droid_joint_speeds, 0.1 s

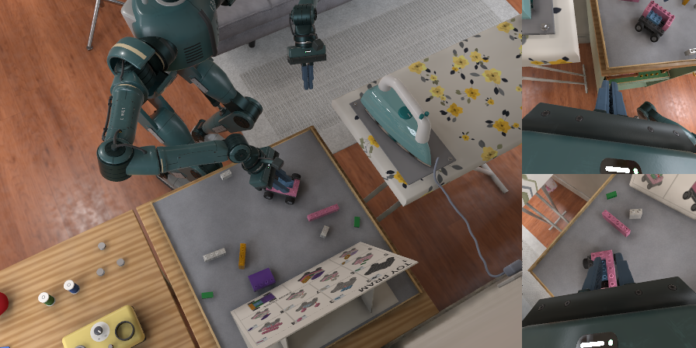R joints 114 61 -118 111 -107 45 40, 552 -248 105, 62 20 -76, 32 -95 1, 25. L joints 73 48 -64 124 -108 69 23, 452 72 129, 42 -50 -75, -77 -63 -1, 3. Torso joints 238. Base. Camera 779 -800 1391, -21 38 -90, 86 51 1

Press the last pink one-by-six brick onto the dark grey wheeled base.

[-0.36, -0.35, 0.23, -0.98, 1.22, -0.30, -1.89, 0.66, 0.01, 0.00, 0.00, 0.01, 0.00, 0.01, 0.01, 0.94, 0.000, 0.000, 0.000, 0.00]
